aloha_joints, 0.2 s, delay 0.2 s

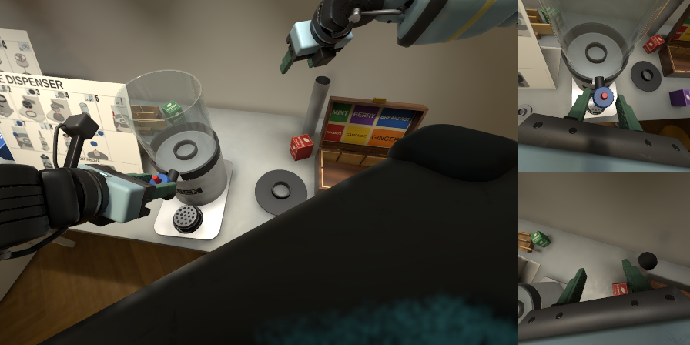R joints 147 67 -119 118 -107 68 62, 536 -350 280, 58 -6 -81, -12 -99 -1, 65. L joints 134 38 -112 135 -120 47 62, 415 41 215, 40 -48 -78, -76 -65 1, 45. Torso joints 443. Base. Camera 155 -33 543, 49 -27 -83, -48 -88 0
[2.333, 0.661, -1.963, 2.358, -2.088, 0.828, 1.087, 0.41, 2.573, 1.162, -2.071, 2.068, -1.870, 1.183, 1.078, 0.59, 0.443, 0.000, 0.000, 0.000]

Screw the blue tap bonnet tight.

[2.293, 0.401, -1.863, 2.359, -2.141, 1.372, 1.841, 0.41, 2.573, 1.162, -2.071, 2.068, -1.871, 1.182, 1.078, 0.59, 0.443, 0.000, 0.000, 0.000]
